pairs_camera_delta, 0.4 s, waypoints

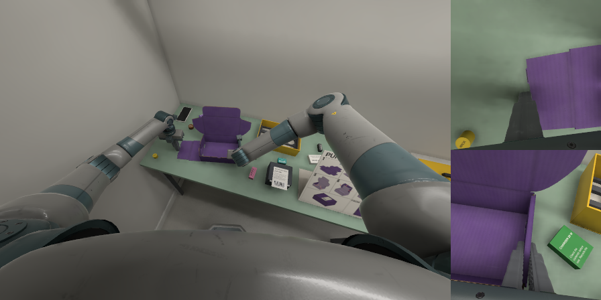R 81 19 897, 5 -4 100, 100 7 -5, 9. L -301 -9 948, -1 54 84, 100 6 -3, 0. Base. Head 3 57. Camera 807, 0 -54 -84

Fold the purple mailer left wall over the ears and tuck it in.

R: position x=-2 y=+0 z=+0 rotation rx=+0.5 ry=-0.1 rz=+0.2 grip=-8 | L: position x=+15 y=-15 z=-25 rotation rx=-0.3 ry=+1.0 rz=+0.2 grip=+1 | base forward=+0 left=+0 turn_left=+0.0
